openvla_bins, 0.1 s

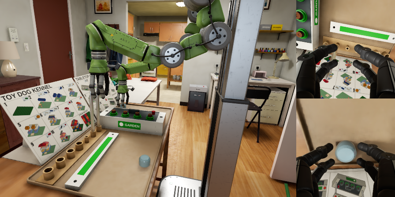R -188 41 1285, -3 96 29, -26 27 -93, 47, tips 18 -32 146, 18 31 147, -18 31 147, -18 -32 146. L -208 -21 751, -3 96 28, -3 28 -96, 32, tips 19 24 147, 18 -24 147, -18 -24 147, -18 24 147. Base. Camera 453, 3 -96 -29

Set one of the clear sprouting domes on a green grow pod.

128 130 128 128 128 128 95 128 128 128 128 128 128 128 128 128 128 128 128 128 128 128 128 128 128 65 128 128 128 128 128 128 128 128 128 128 128 128 128 128 128
